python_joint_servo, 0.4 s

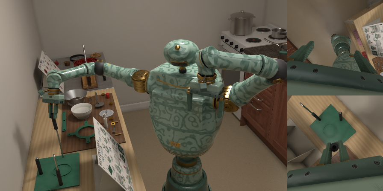R joints 82 101 -73 85 -100 88 -54, 374 -632 299, 41 12 -90, 20 -98 -4, 19. L joints 163 44 -119 102 -88 125 -173, 356 233 545, 7 0 -100, 0 -100 0, 110. Torso joints 386. Base. Camera 1330 595 1168, -74 -48 -47, -52 85 -6
right.servo_j([1.429, 1.767, -1.266, 1.490, -1.742, 1.528, -0.935])
right.gripper.move(0.019)
left.servo_j([2.837, 0.760, -2.072, 1.783, -1.540, 2.190, -3.013])
left.gripper.move(0.110)
torso.move(0.386)
base.move(0.000, 0.000, 0.000)

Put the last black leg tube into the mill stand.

right.servo_j([1.421, 1.764, -1.293, 1.477, -1.717, 1.488, -0.940])
right.gripper.move(0.000)
left.servo_j([2.835, 0.758, -2.071, 1.781, -1.539, 2.189, -3.012])
